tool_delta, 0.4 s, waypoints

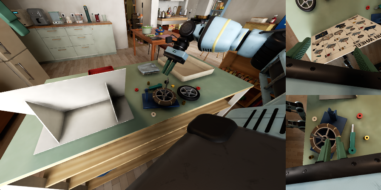R 124 266 466, -44 84 -32, -60 -1 80, 15. L -348 40 286, 7 96 28, 97 0 -24, 110. Base. Camera 430, 0 68 73, 100 0 0

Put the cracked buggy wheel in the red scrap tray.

R515455475504500495500 L500500500
